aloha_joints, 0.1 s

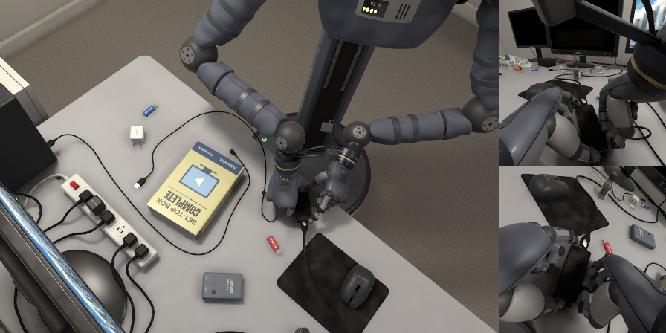R joints 16 35 -55 109 14 -69 64, 409 -114 4, -19 15 -97, 98 -3 -19, 0, tips 12 38 107, 19 56 108, 7 45 63, -10 43 56, -22 42 51. L joints 20 20 -83 96 -46 -56 129, 420 -73 31, 38 -58 -72, -92 -22 -31, 60, tips 12 3 124, 11 -98 124, 7 -45 63, -10 -43 56, -22 -42 51. Torso joints 740. Base. Camera 880 -230 1028, -48 0 -88, -14 99 7
[0.347, 0.355, -1.441, 1.684, -0.811, -0.982, 2.257, 0.62, 0.012, 0.003, 0.124, 0.011, -0.098, 0.124, 0.007, -0.045, 0.063, -0.010, -0.043, 0.056, -0.022, -0.042, 0.051, 0.274, 0.615, -0.958, 1.908, 0.238, -1.209, 1.121, 0.00, 0.012, 0.038, 0.107, 0.019, 0.056, 0.108, 0.007, 0.045, 0.063, -0.010, 0.043, 0.056, -0.022, 0.042, 0.051, 0.740, 0.000, 0.000, 0.000]

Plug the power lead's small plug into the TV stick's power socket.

[0.343, 0.335, -1.442, 1.654, -0.841, -0.980, 2.277, 0.47, 0.018, -0.047, 0.119, 0.018, -0.046, 0.119, 0.007, -0.045, 0.063, -0.010, -0.043, 0.056, -0.022, -0.042, 0.051, 0.274, 0.603, -0.964, 1.913, 0.233, -1.214, 1.127, 0.00, 0.022, 0.061, 0.090, 0.024, 0.033, 0.089, 0.007, 0.044, 0.063, -0.010, 0.043, 0.056, -0.022, 0.042, 0.051, 0.740, 0.000, 0.000, 0.000]
